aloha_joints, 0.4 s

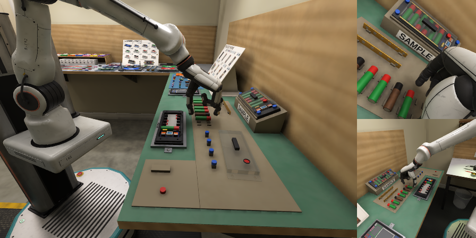R joints -23 11 106 -11 30 -3, 625 259 867, 0 0 -100, 94 34 0, 52, tips 21 16 177, 21 117 178, 9 62 106, -14 57 93, -30 56 84. Torso joints 347. Base. Camera 749 -343 1143, -32 83 -46, 93 37 1
[-0.395, 0.191, 1.853, -0.186, 0.527, -0.047, 0.39, 0.021, 0.016, 0.177, 0.021, 0.117, 0.178, 0.009, 0.062, 0.106, -0.014, 0.057, 0.093, -0.030, 0.056, 0.084, 0.347, 0.000, 0.000, 0.000]

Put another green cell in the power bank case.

[-0.397, 0.211, 1.877, -0.179, 0.475, -0.024, 0.39, 0.021, 0.015, 0.177, 0.021, 0.118, 0.178, 0.009, 0.062, 0.106, -0.014, 0.057, 0.093, -0.030, 0.056, 0.084, 0.347, 0.000, 0.000, 0.000]
